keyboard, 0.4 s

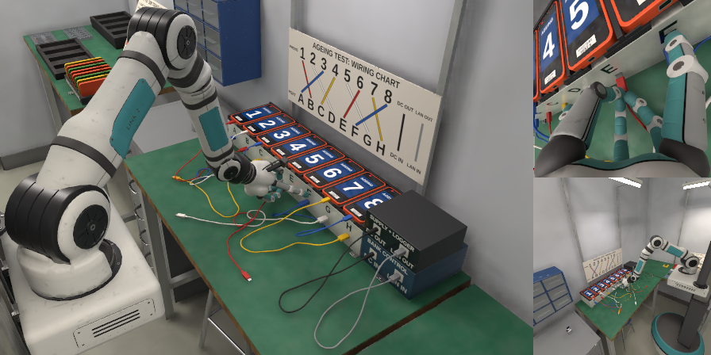R 27 812 1133, 56 66 51, -53 75 -39, 1, tips 0 -7 144, 89 -29 145, 7 7 145, -7 5 144, -89 -29 145. Base. Camera 861, -1 57 82, 100 1 0

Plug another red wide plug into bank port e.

> d1 w1 i1 e1 l1 x1
